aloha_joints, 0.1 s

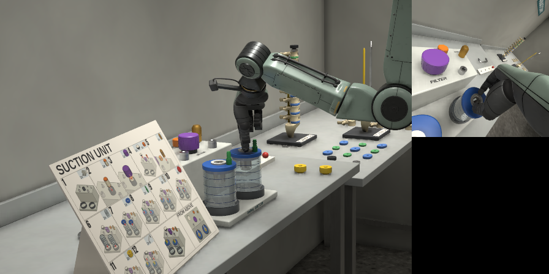R joints -2 0 114 -35 -98 61, 510 -98 160, 0 0 -100, 36 -93 0, 12, tips 20 35 148, 20 79 149, 8 54 78, -13 51 69. Torso joints 779. Base. Camera -27 1564 568, 35 -91 -22, -93 -35 -4
[-0.028, 0.005, 1.981, -0.611, -1.711, 1.060, 0.11, 0.020, 0.035, 0.148, 0.020, 0.079, 0.149, 0.008, 0.054, 0.078, -0.013, 0.051, 0.069, 0.779, 0.000, 0.000, 0.000]

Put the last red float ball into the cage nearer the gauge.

[-0.028, 0.006, 1.981, -0.611, -1.710, 1.061, 0.13, 0.020, 0.032, 0.148, 0.020, 0.079, 0.149, 0.008, 0.053, 0.084, -0.013, 0.050, 0.075, 0.779, 0.000, 0.000, -0.001]
